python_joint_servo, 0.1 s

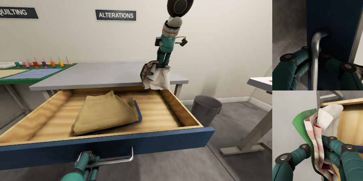R joints 128 52 -125 91 83 -39 -107, 655 -174 886, 49 0 -87, -87 0 -49, 3, tips 0 -11 146, 12 9 148, -12 9 148. L joints 67 32 -116 120 -21 -108 -55, 343 107 677, 85 0 -52, 52 -1 85, 0, tips 0 1 142, 12 -2 145, -12 -1 145. Torso joints 429. Base. Head -6 29. Camera 193 -9 990, 87 -9 -48, -10 -100 0
right.servo_j([2.239, 0.905, -2.176, 1.585, 1.445, -0.688, -1.864])
right.gripper.move(0.003)
right.move_thumb(0.000, -0.011, 0.146)
right.move_index(0.012, 0.009, 0.148)
right.move_middle(-0.012, 0.009, 0.148)
left.servo_j([1.162, 0.565, -2.029, 2.102, -0.362, -1.891, -0.956])
left.gripper.move(0.000)
left.move_thumb(0.000, 0.001, 0.142)
left.move_index(0.012, -0.002, 0.145)
left.move_middle(-0.012, -0.001, 0.145)
torso.move(0.429)
base.move(0.000, 0.000, 0.000)
head.move(-0.098, 0.499)

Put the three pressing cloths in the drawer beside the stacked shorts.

right.servo_j([2.227, 0.891, -2.179, 1.584, 1.411, -0.680, -1.827])
right.gripper.move(0.000)
right.move_thumb(0.000, 0.006, 0.139)
right.move_index(0.012, -0.004, 0.142)
right.move_middle(-0.012, -0.005, 0.142)
left.servo_j([1.160, 0.564, -2.031, 2.105, -0.364, -1.894, -0.956])
left.move_thumb(0.000, -0.018, 0.130)
left.move_index(0.012, 0.014, 0.136)
left.move_middle(-0.012, 0.015, 0.136)
